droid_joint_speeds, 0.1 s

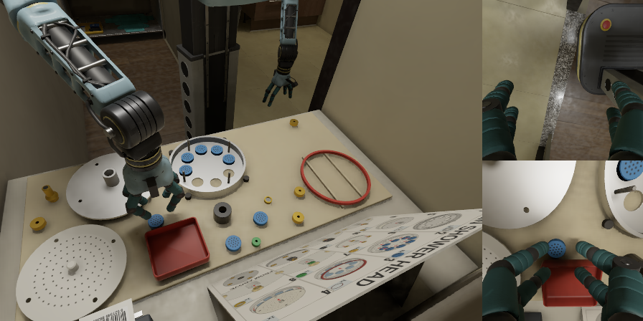R joints 50 79 -75 95 81 -66 -62, 406 -447 875, 0 1 -100, 21 98 1, 30, tips 18 -23 131, 19 23 131, -19 23 131, -19 -24 131. L joints -61 32 -14 98 6 -32 120, 0 309 640, 0 0 -100, 0 -100 0, 112, tips 19 66 131, 19 -66 131, -19 -66 131, -19 66 131. Torso joints 783. Base. Camera 743 -527 1358, -52 45 -73, 59 80 8

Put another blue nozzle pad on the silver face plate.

[-0.01, -0.03, 0.01, -0.06, 0.01, 0.01, -0.04, 0.73, 0.000, 0.000, 0.000, 0.000, 0.000, 0.000, 0.000, 0.000, 0.000, 0.000, 0.000, 0.000, 0.00, 0.00, 0.00, 0.00, 0.00, 0.00, 0.00, 0.00, 0.000, 0.000, 0.000, 0.000, 0.000, 0.000, 0.000, 0.000, 0.000, 0.000, 0.000, 0.000, 0.000, 0.000, 0.000, 0.00]
